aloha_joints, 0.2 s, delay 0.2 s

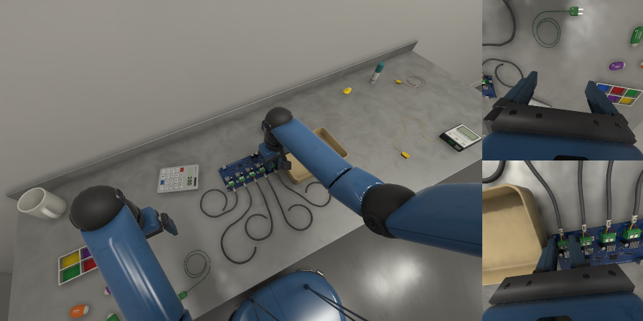R joints -8 21 69 0 -90 8, 553 -152 875, -1 0 -100, 1 100 0, 25. L joints 7 5 109 0 -114 -7, 450 262 983, 0 0 -100, 0 100 0, 94. Torso joints 802. Base. Camera 233 93 1532, 50 -20 -84, -44 -90 -5
[0.125, 0.088, 1.910, 0.000, -1.998, -0.124, 1.00, -0.134, 0.358, 1.199, 0.000, -1.564, 0.142, 0.27, 0.802, 0.000, 0.000, 0.000]

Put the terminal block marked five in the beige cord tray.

[0.125, 0.088, 1.911, 0.000, -1.998, -0.124, 1.00, -0.132, 0.353, 1.207, 0.007, -1.562, 0.140, 0.00, 0.802, 0.000, 0.000, 0.000]
